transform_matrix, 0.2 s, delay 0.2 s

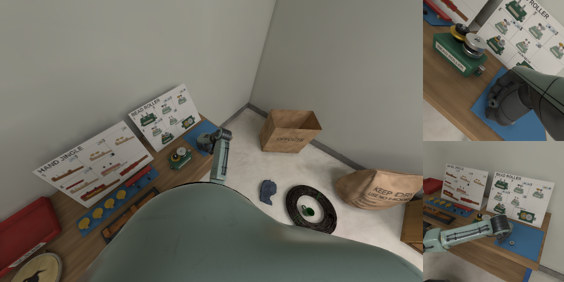R 598 -73 19, 0 0 -100, 74 67 0, 18, tips 20 37 148, 31 73 150, 8 74 150, -13 48 76. Camera 100 -15 841, 55 -12 -82, -21 -98 0
matrix: -0.675 0.738 0.000 0.598 0.738 0.675 -0.001 -0.073 0.000 0.000 -1.000 0.019; gripper: 0.018; thumb: 0.020 0.037 0.148; index: 0.031 0.073 0.150; middle: 0.008 0.074 0.150; ring: -0.013 0.048 0.076

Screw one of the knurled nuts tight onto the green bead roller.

matrix: -0.715 0.699 0.001 0.597 0.699 0.715 0.000 -0.067 -0.001 0.001 -1.000 0.070; gripper: 0.002; thumb: 0.021 0.051 0.144; index: 0.030 0.065 0.147; middle: 0.007 0.066 0.147; ring: -0.013 0.049 0.071
